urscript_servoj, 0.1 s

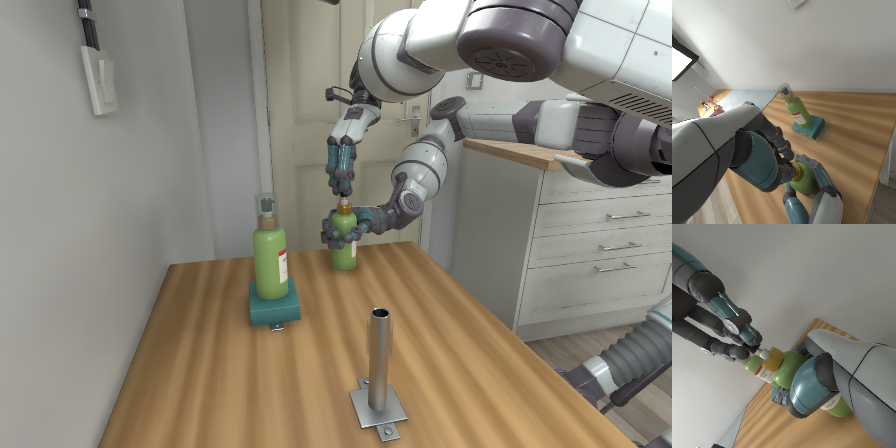R joints 127 77 -122 127 -61 -29 -133, 682 -197 86, 34 94 -5, 94 -34 -5, 2, tips 21 47 150, 30 74 151, 6 65 152. L joints 148 -10 -100 81 92 -115 145, 672 -238 187, 3 5 -100, -47 -88 -6, 7, tips 21 -43 153, 34 -69 155, 9 -71 153. Torso joints 284. Camera 818 545 390, -15 -93 -34, -99 16 -1
servoj([2.2177, 1.3370, -2.1283, 2.2156, -1.0562, -0.5082, -2.3265]) # right
rq_move(251) # right
set_thumb([0.021, 0.047, 0.150]) # right
set_index([0.030, 0.074, 0.151]) # right
set_middle([0.006, 0.065, 0.152]) # right
servoj([2.5797, -0.1725, -1.7470, 1.4065, 1.5981, -1.9993, 2.5359]) # left
rq_move(241) # left
set_thumb([0.021, -0.043, 0.153]) # left
set_index([0.034, -0.069, 0.155]) # left
set_middle([0.009, -0.071, 0.153]) # left
set_torso([0.284])

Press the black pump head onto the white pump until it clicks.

servoj([2.2134, 1.3344, -2.1279, 2.2129, -1.0649, -0.5136, -2.3204]) # right
rq_move(255) # right
set_thumb([0.022, 0.065, 0.144]) # right
set_index([0.029, 0.063, 0.148]) # right
set_middle([0.007, 0.061, 0.151]) # right
servoj([2.5773, -0.1728, -1.7489, 1.4061, 1.5966, -1.9974, 2.5361]) # left
rq_move(255) # left
set_thumb([0.024, -0.057, 0.149]) # left
set_index([0.031, -0.060, 0.152]) # left
set_middle([0.008, -0.066, 0.152]) # left
